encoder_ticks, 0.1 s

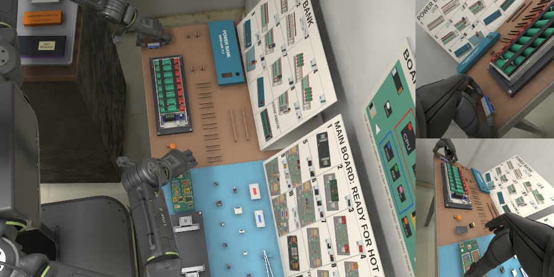R joints 83 29 -102 124 41 -63 68, 412 27 936, 0 0 -100, 76 65 0, 81, tips 13 -10 103, 18 89 104, 3 90 105, -10 90 102, -24 88 86. L joints 77 95 -112 107 59 -21 28, 408 463 855, 1 0 -100, -100 7 -1, 29, tips 13 -11 90, 13 -68 91, 6 -37 62, -8 -34 55, -18 -33 50. Torso joints 748. Base. Camera 417 -417 2140, 7 39 -92, 99 -16 1
2988,2380,888,3458,2517,1335,2817,81,13,-10,103,18,89,104,3,90,105,-10,90,102,-24,88,86,2923,3124,777,3268,2721,1811,2369,29,13,-11,90,13,-68,91,6,-37,62,-8,-34,55,-18,-33,50,748,0,0,2048

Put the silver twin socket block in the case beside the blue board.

2988,2380,888,3459,2517,1335,2817,81,13,-10,103,18,89,104,3,90,105,-11,90,102,-24,88,86,2923,3125,777,3268,2721,1811,2370,21,13,-16,90,13,-63,91,6,-37,62,-8,-33,54,-18,-33,50,748,0,0,2048
